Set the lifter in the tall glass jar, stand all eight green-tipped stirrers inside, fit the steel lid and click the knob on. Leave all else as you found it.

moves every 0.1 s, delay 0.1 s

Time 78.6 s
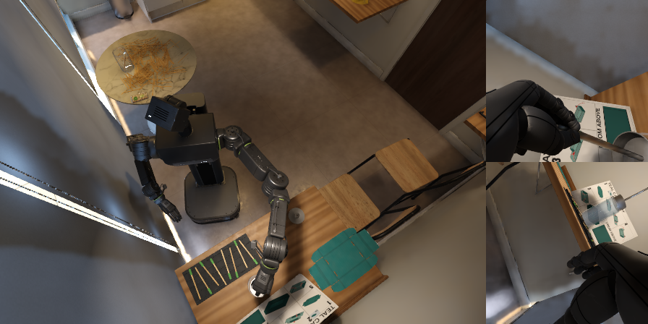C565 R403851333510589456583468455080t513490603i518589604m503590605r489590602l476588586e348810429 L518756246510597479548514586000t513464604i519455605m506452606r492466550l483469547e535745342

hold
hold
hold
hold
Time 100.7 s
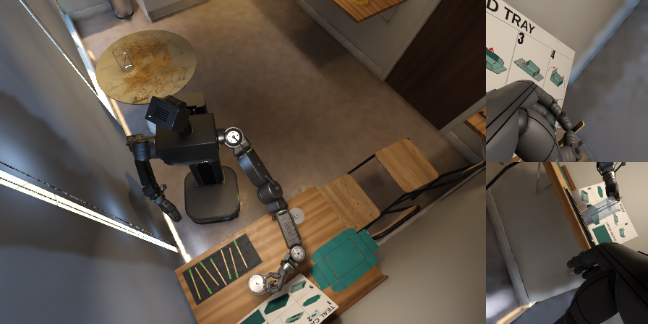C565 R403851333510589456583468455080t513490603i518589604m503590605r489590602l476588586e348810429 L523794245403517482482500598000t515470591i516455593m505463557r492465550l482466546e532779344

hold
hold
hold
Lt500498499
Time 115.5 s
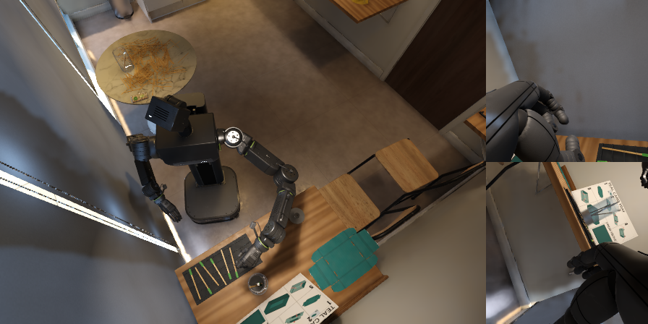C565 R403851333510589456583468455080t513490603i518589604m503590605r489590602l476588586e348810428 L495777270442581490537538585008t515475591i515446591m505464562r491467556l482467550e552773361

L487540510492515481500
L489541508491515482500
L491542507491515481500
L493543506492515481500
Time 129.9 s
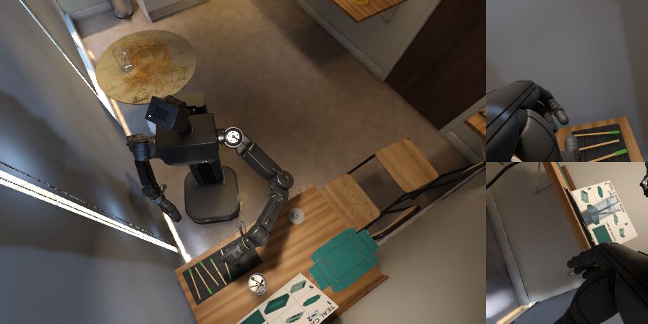C565 R403851333510589456583468455080t513490603i518589604m503590605r489590602l476588586e348810428 L480786276457590503560526576008t514475590i515447592m506464562r492466555l482467550e546775354

L490548507488514481500
L491549506488514481500
L493549505488513481500
L493550505488513481500
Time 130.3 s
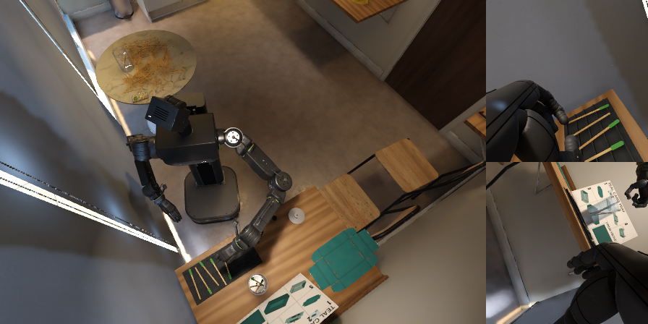C565 R403851333510589456583468455080t513490603i518589604m503590605r489590602l476588586e348810429 L478802278477597495575521562008t514475590i515447592m506464562r492466555l482467550e545778355

L494550505488513481500
L494549505487513481500
L494549506488513481500
L494548505488513482500
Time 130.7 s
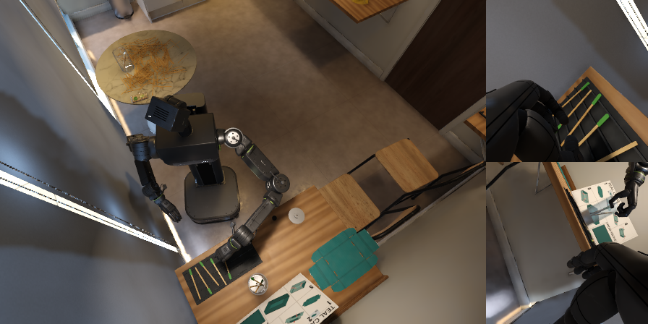C565 R403851333510589456583468455080t513490603i518589604m503590605r489590602l476588586e348810429 L477818278496599484587512548008t514475590i515447592m506464562r492466555l482467550e543782355

L495545505490511484500
L497539504492509488500
L498527503
hold
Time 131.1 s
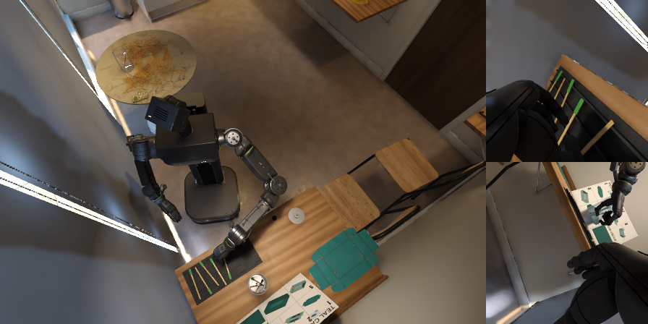C565 R403851333510589456583468455080t513490603i518589604m503590605r489590602l476588586e348810429 L476832279509596474593501537008t514475590i515447592m506464562r492466555l482467550e541787355

hold
hold
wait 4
L501500500
hold
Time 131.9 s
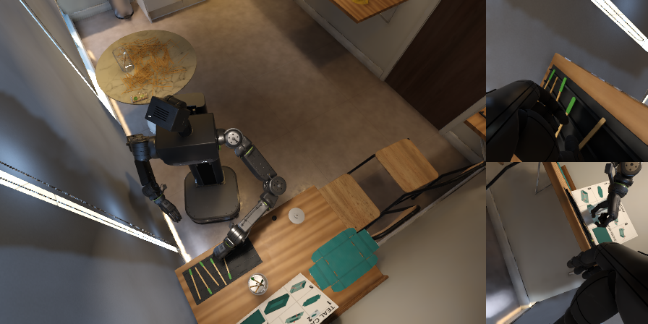C565 R403851333510589456583468455080t513490603i518589604m503590605r489590602l476588586e348810428 L475834279510596472593500536008t514475590i515447592m506464562r492466555l482467550e540788355

hold
hold
hold
L500506502
L499512502
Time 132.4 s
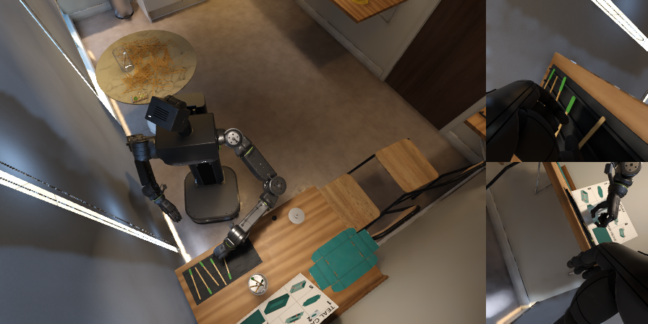C565 R403851333510589456583468455080t513490603i518589604m503590605r489590602l476588586e348810428 L476835279510596472593500536008t514475590i515447592m506464562r492466555l482467550e540788355

L499517502
L499517502
L500516501
L500515501500499499500
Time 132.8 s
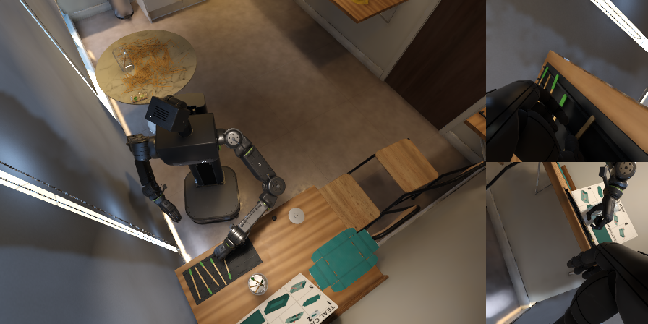C565 R403851333510589456583468455080t513490603i518589604m503590605r489590602l476588586e348810428 L475840279510596472593500536008t514475590i515447592m506464562r492466555l482467550e539790355

L500512501
L499509501
hold
hold
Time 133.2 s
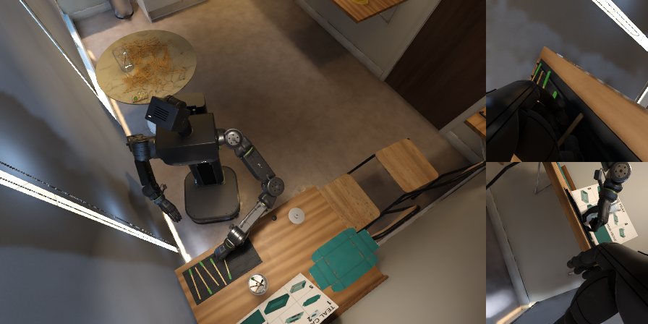C565 R403851333510589456583468455080t513490603i518589604m503590605r489590602l476588586e348810428 L475844279511596473593499537008t514475590i515447592m506464562r492466555l482467550e538792356

L500501501
hold
hold
hold
Lt500498501i500503500
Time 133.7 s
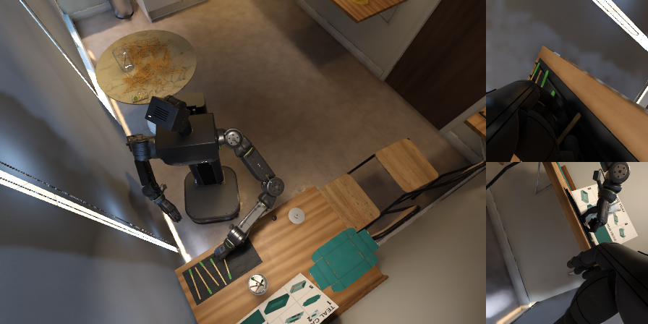C565 R403851333510589456583468455080t513490603i518589604m503590605r489590602l476588586e348810428 L475844279511595473593499537008t514475590i515447592m506464562r492466555l482467550e538792356

Lt500496501i500505500
Lt500496500
Li501505500
Lt501497500i501505500
Lt500498500i500505500
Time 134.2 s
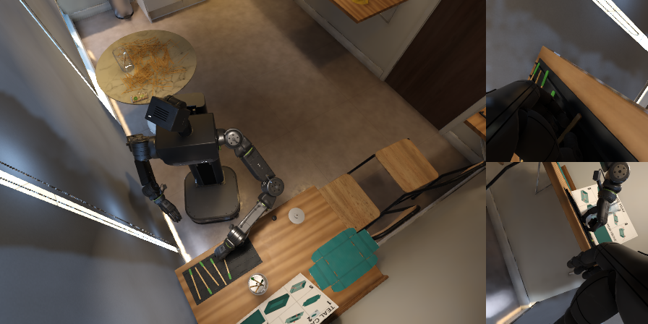C565 R403851333510589456583468455080t513490603i518589604m503590605r489590602l476588586e348810428 L475844279511595473593499537001t514471590i515451592m506464562r492466555l482467550e538792356

Lt500497500i500505499
Lt500500499i500502499
Lt501498498i501503497m500500498r500500498l500500498
Lm500500497
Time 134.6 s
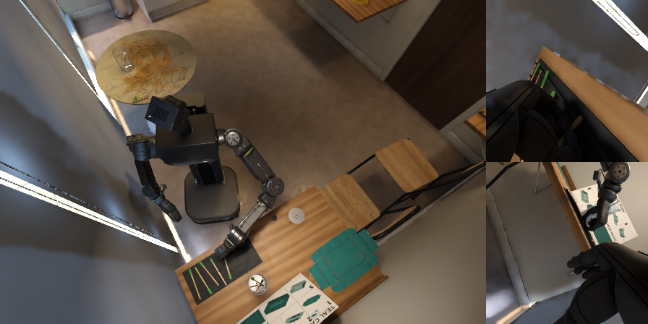C565 R403851333510589456583468455080t513490603i518589604m503590605r489590602l476588586e348810428 L475844279511595473593499537000t514471591i516455592m506464562r492466555l482467550e538792356

Lt501496498i501504498r500500497
Lt500496499m500500497l501500498
Lt500497499i500502500m500500497r500500498
Lr500499498
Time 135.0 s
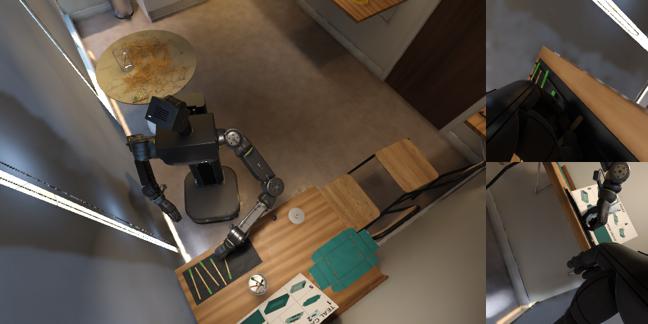C565 R403851333510589456583468455080t513490603i518589604m503590605r489590602l476588586e348810428 L475844279511595473593499537000t515470590i516456591m506464559r492466552l482467548e538792356

Ll500499499
hold
hold
L501485500501498504500
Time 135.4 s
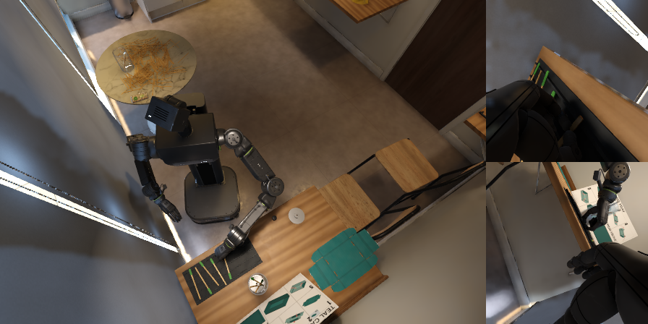C565 R403851333510589456583468455080t513490603i518589604m503590605r489590602l476588586e348810428 L475844279511596473593499537000t514470590i516456592m506464557r492465551l482466546e538792356

L501471500503495508500e509489501
L503458499505491514500e512486502
L504452498507488517500
L506450497508486520500
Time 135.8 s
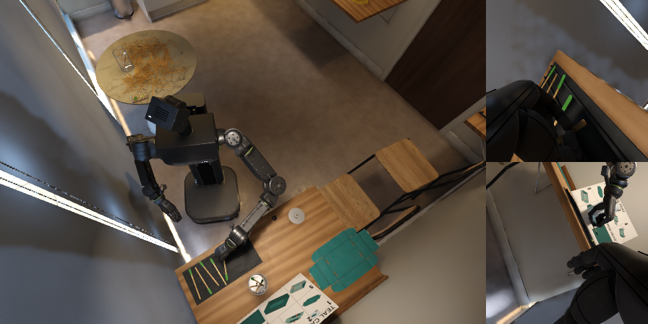C565 R403851333510589456583468455080t513490603i518589604m503590605r489590602l476588586e348810428 L476836279504597476590506542000t514470590i516456592m506464557r492465551l482466546e540790356

L506449496508486521500
L507450496508486521500
L508451496508486521500
L508451496508485521500t501497499
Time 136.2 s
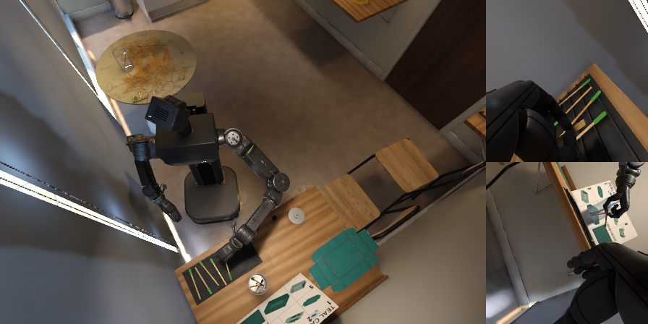C565 R403851333510589456583468455080t513490603i518589604m503590605r489590602l476588586e348810428 L477820278485598484580521557000t514470590i516456592m506464557r492465550l482466546e544786358

L508451496508485521500i501503499
L508451495508485521500t501496499
L508451495508486521500m500499499l500500499
L508451495508486521500t500495498r500500499e508489504
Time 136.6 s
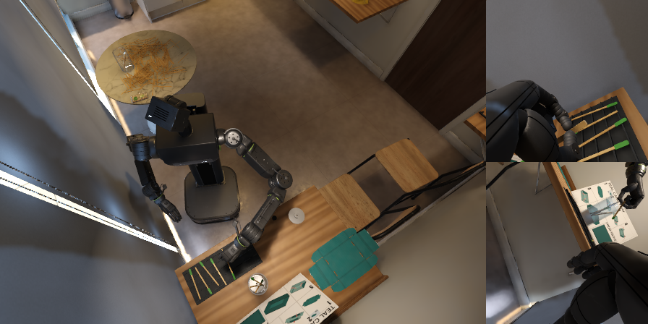C565 R403851333510589456583468455080t513490603i518589604m503590605r489590602l476588586e348810428 L479805277465593489563532571000t515470591i517457592m506464557r492465550l482466546e547783360

L509451495508486521500
L510451495508485521500
L511452494508485521500
L513453493508486521500
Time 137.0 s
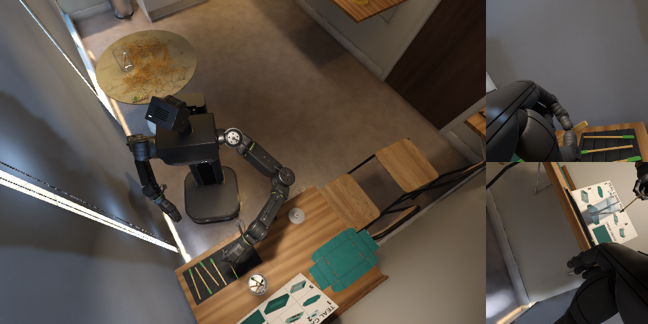C565 R403851333510589456583468455080t513490603i518589604m503590605r489590602l476588586e348810428 L481789275447584490542537583000t515469591i517457592m506463556r492465550l482466545e549780361

L515454491508486521500
L517456488508486521500
L520459486508485521500
L524462483508485521500
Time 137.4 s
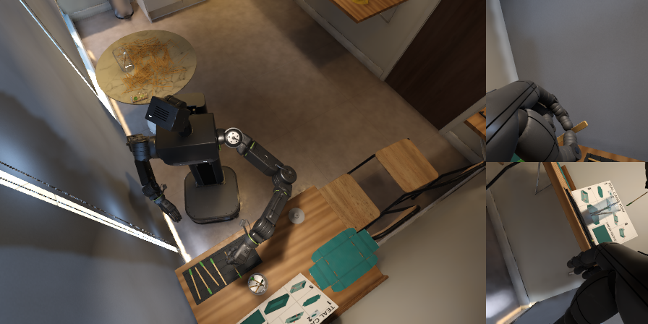C565 R403851333510589456583468455080t513490603i518589604m503590605r489590602l476588586e348810428 L486774271431571487520536591000t515469591i517457592m506463556r492465550l482466545e551777362

L527466481508485521500
L531472478508485521500
L533478476508485520500
L536485474508485520500e499496497
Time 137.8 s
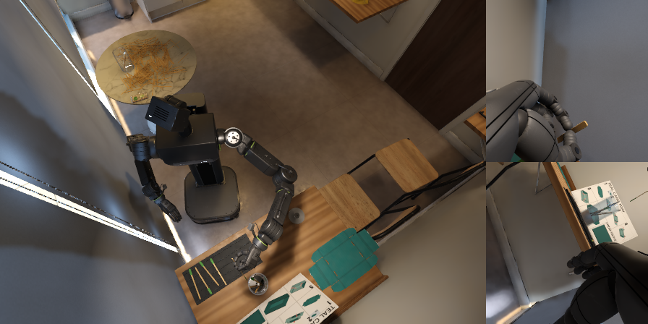C565 R403851333510589456583468455080t513490603i518589604m503590605r489590602l476588586e348810428 L494764265419555481497530595000t515469591i517457592m506463556r492465550l482466545e551775361

L537491472508485520500
L538497471508485521500
L538501471508485521500
L538503472507485521500
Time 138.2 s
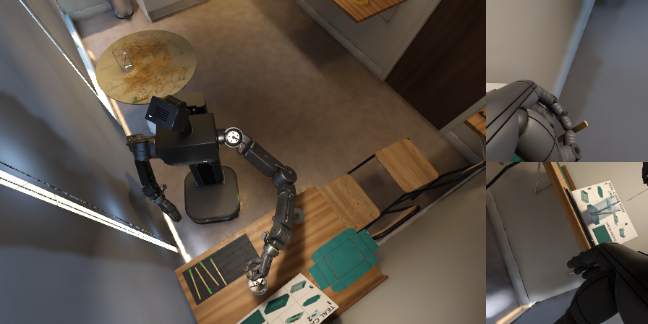C565 R403851333510589456583468455080t513490603i518589604m503590605r489590602l476588586e348810428 L506760255412538472477518596000t515469591i517457592m506463556r492465550l482466545e550775359

L537506473507486519500
L533508475506488516500
L528511479505490513500
L519509486t501495497
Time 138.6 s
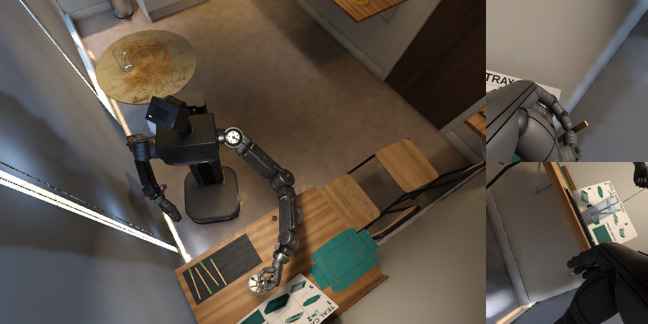C565 R403851333510589456583468455080t513490603i518589604m503590605r489590602l476588586e348810429 L517761246410522461461504592000t515469591i517457592m506463556r492465550l482466545e547776357

hold
hold
L500500500
hold
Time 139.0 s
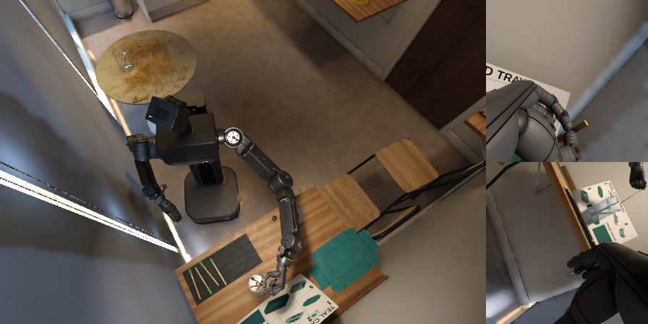C565 R403851333510589456583468455080t513490603i518589604m503590605r489590602l476588586e348810429 L521763243411518458457500590000t515469591i517457592m506463556r492465550l482466545e546777355

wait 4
L499498501
hold
hold
hold
L499501502506500502500
L499504503513500503500
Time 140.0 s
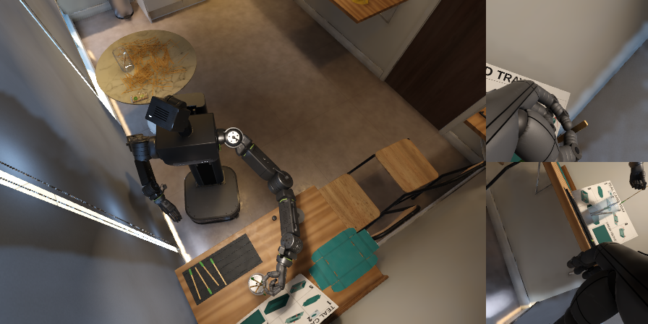C565 R403851333510589456583468455080t513490603i518589604m503590605r489590602l476588586e348810429 L521763243411518458457500590000t515469591i517457592m506463556r492465550l482466545e545777355

L499506504518500504500
L499508504519500505500
L499512503514500504500
L500517502
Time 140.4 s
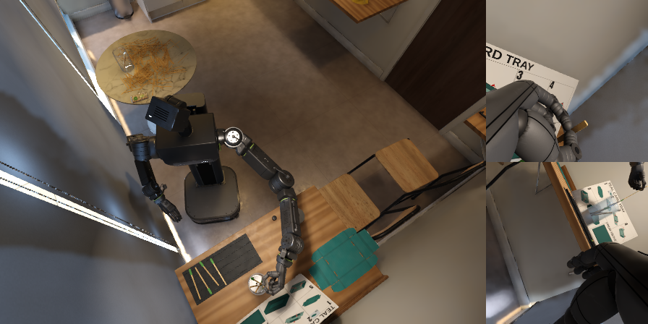C565 R403851333510589456583468455080t513490603i518589604m503590605r489590602l476588586e348810429 L521765244410521462458482589000t515469591i517457592m506463556r492465550l482466545e546773354

L500526502
L500535502e499513505
L502543503
L504549504
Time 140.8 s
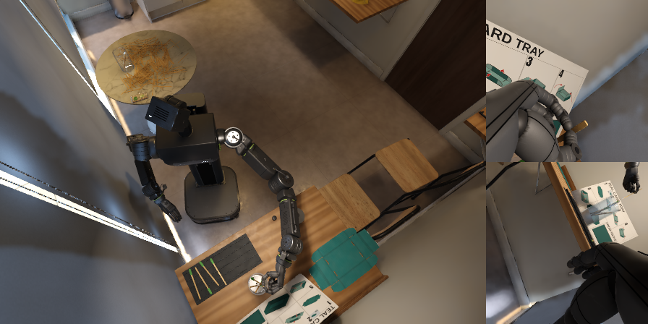C565 R403851333510589456583468455080t513490603i518589604m503590605r489590602l476588586e348810429 L521774244410522463458477588000t515469591i517457592m506463556r492465550l482466545e546775355

L504547505
L504544504
L502536503
L501528502
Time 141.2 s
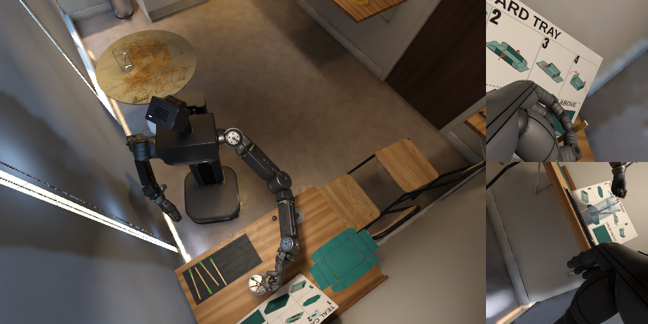C565 R403851333510589456583468455080t513490603i518589604m503590605r489590602l476588586e348810428 L522789245410522463458478588000t515469591i517457592m506463556r492465550l482466545e545782357

L500518502
hold
hold
hold
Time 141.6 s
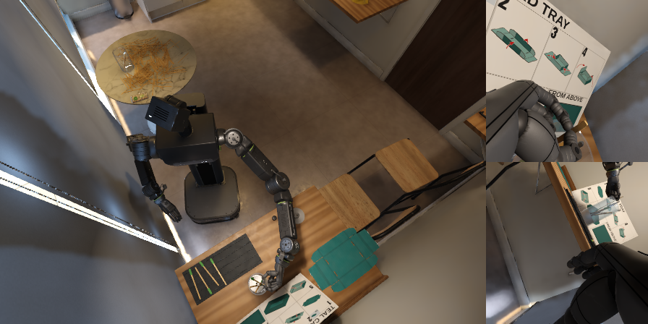C565 R403851333510589456583468455080t513490603i518589604m503590605r489590602l476588586e348810428 L523795245410522463458477588000t515469591i517457592m506463556r492465550l482466545e543785357

hold
Lt501496498i500502500
L500498501t500499499i500501500
Lt500501500i500499500
Lt500502500
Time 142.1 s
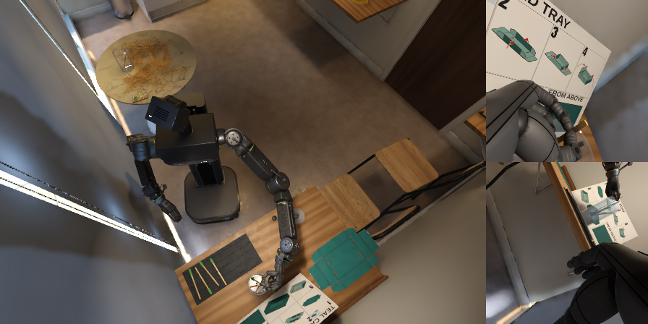C565 R403851333510589456583468455080t513490603i518589604m503590605r489590602l476588586e348810428 L523795245410522463458477588000t515470591i517457592m506463556r492465550l482466545e543785357

Lt500502500i500498500
Lt500503500i500496500
Lt500508501i499490500m500501503r500500502l500501502
Lt499506500i498490500m500501504
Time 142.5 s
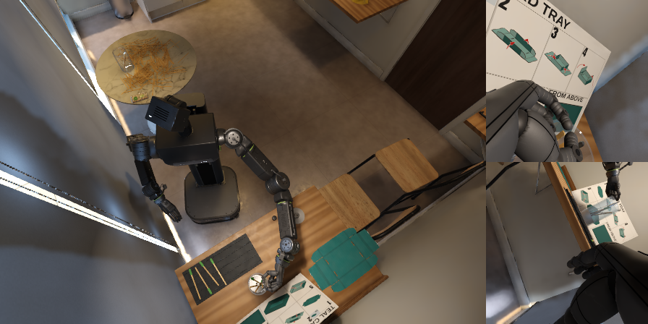C565 R403851333510589456583468455080t513490603i518589604m503590605r489590602l476588586e348810428 L523795245410522463458477588001t515472591i517454592m506463556r492465550l482466545e543785357

Lt500503499m500500505l501502503
Lr500500502l501501502
L499497501500500499500m499500502
L499485503498503495500r500500502l500500501
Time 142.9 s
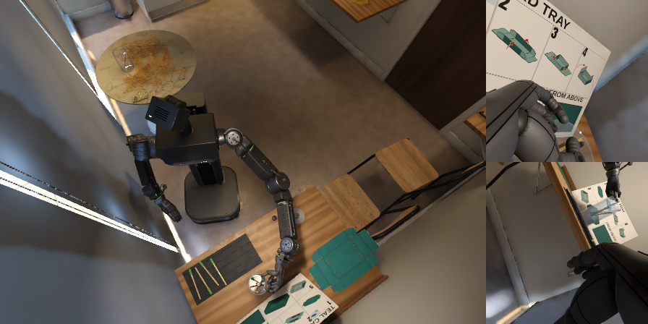C565 R403851333510589456583468455080t513490603i518589604m503590605r489590602l476588586e348810428 L523795245410522463458477588010t514477591i515445592m506463561r492465552l483468548e543785357

L498472505496506490500m500500501
L494462507494510486500r500500502
L489459508494513483500l500499501
L484460508493514481500
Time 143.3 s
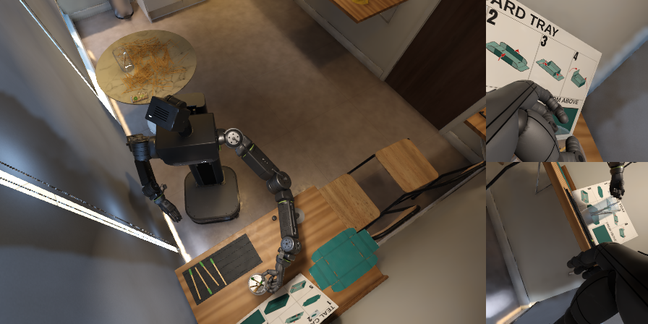C565 R403851333510589456583468455080t513490603i518589604m503590605r489590602l476588586e348810429 L522787247410530468462485591010t515477590i515444592m505463562r492466554l482468549e545780356

L478464509492515480500r500501501
L472474511492515479500e503483496
L467486513492515479500e503488498
L465499514493515480500
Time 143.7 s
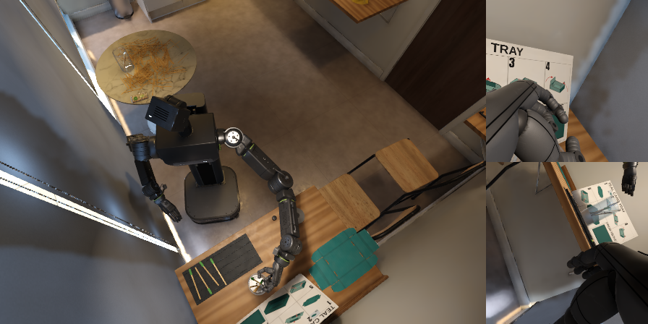C565 R403851333510589456583468455080t513490603i518589604m503590605r489590602l476588586e348810428 L515778250414547479476500597010t515477590i515444592m506463562r492466556l482467550e546775355

L465509515493515480500
L465516514492515480500
L466521513492515480500
L467524513492515480500
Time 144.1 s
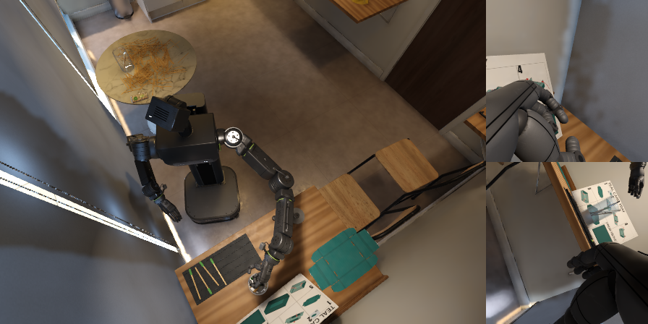C565 R403851333510589456583468455080t513490603i518589604m503590605r489590602l476588586e348810429 L506780253423562486490510599010t515477590i515444592m506463562r492466556l482467550e546775355

L469525513493515480500
L470527513493515480500
L470527512493515480500
L470528512492515479500
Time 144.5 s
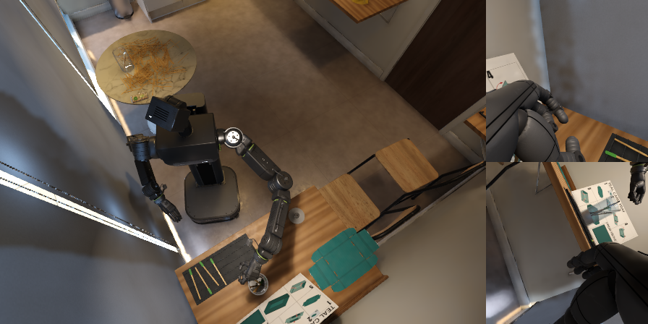C565 R403851333510589456583468455080t513490603i518589604m503590605r489590602l476588586e348810429 L496789257436577492510518598010t515477590i515444592m506463562r492466556l482467550e545777354

L471528512492515479500
L471529512492515479500
L472529512492515480500
L472529512493515480500
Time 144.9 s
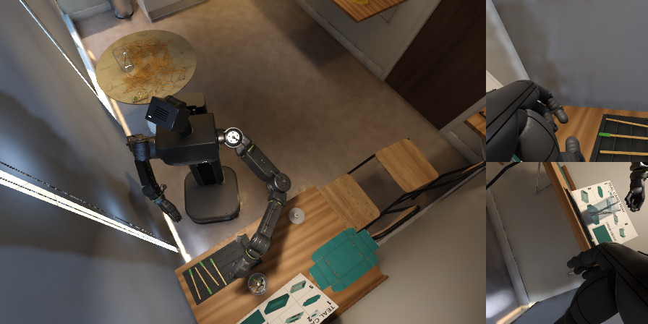C565 R403851333510589456583468455080t513490603i518589604m503590605r489590602l476588586e348810429 L487798261454589494530522593010t515477590i515444592m506463562r492466556l482467550e543778353

L472530512493515480500
L472530512493515480500e490502492
L472530512492515480500e489502491
L473530512492515480500
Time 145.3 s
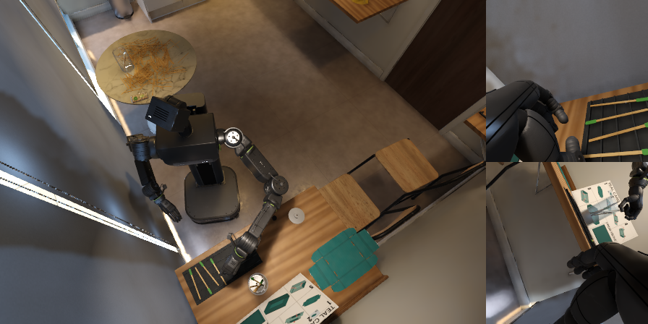C565 R403851333510589456583468455080t513490603i518589604m503590605r489590602l476588586e348810429 L478810265476597492552520583010t515477590i515444592m506463562r492466556l482467550e539780350

L473531512492515480500
L473532512492515480500
L474532511492515479500
L475533511493515480500
